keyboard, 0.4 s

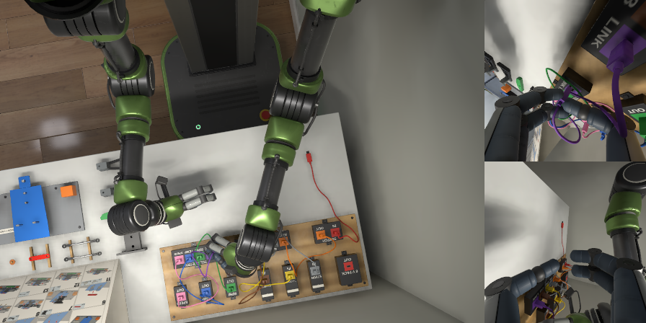R -69 1286 15, 89 33 31, 27 -94 22, 14, tips 0 -16 130, 12 15 130, -12 15 130. L -75 1349 -141, -63 77 5, 44 41 -80, 0, tips 0 5 127, 12 -11 132, -12 -1 127. Base. Camera 1401, 0 100 8, 100 0 0

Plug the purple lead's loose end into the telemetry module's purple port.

L> a8 r1 s3
